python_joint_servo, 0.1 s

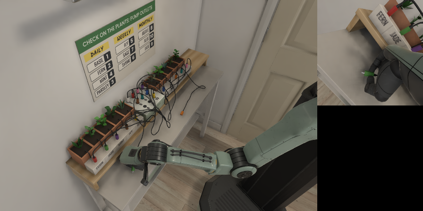R joints 31 22 90 -23 -82 18, 571 -385 18, -16 -10 -98, 56 -83 0, 0, tips 20 41 128, 25 66 129, 8 54 76, -13 50 69. Torso joints 580. Base. Camera 733 48 884, -39 -57 -72, -83 56 0
arm.servo_j([0.548, 0.389, 1.573, -0.401, -1.426, 0.318])
arm.gripper.move(0.000)
arm.move_thumb(0.020, 0.041, 0.128)
arm.move_index(0.025, 0.066, 0.129)
arm.move_middle(0.008, 0.054, 0.076)
arm.move_ring(-0.013, 0.050, 0.069)
torso.move(0.580)
base.move(0.000, 0.000, 0.000)

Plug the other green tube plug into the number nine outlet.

arm.servo_j([0.549, 0.386, 1.564, -0.401, -1.414, 0.323])
arm.move_thumb(0.024, 0.059, 0.119)
arm.move_index(0.028, 0.050, 0.120)
arm.move_middle(0.008, 0.053, 0.077)
arm.move_ring(-0.014, 0.052, 0.068)
